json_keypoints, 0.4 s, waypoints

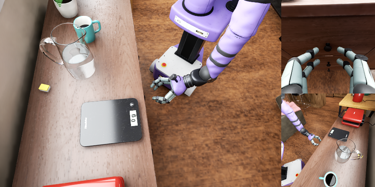R 537 97 685, 60 -59 -54, -70 -71 0, 48, tips 18 -32 147, 18 32 147, -18 32 147, -18 -32 147. Camera 887 241 1401, -38 -25 -89, -62 79 4
{"arm": {"points": [465.8, 167.7, 750.2, 561.3, 120.9, 685.0, 513.4, 72.7, 684.9], "thumb": [18.4, -32.0, 146.7], "index": [18.4, 31.9, 146.7], "middle": [-18.4, 31.9, 146.7], "ring": [-18.4, -32.0, 146.7]}}

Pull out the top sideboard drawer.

{"arm": {"points": [466.2, 167.3, 732.2, 561.8, 120.7, 666.9, 513.6, 72.2, 666.8], "thumb": [18.4, -32.1, 146.8], "index": [18.4, 32.3, 146.8], "middle": [-18.4, 32.3, 146.8], "ring": [-18.4, -32.4, 146.8]}}
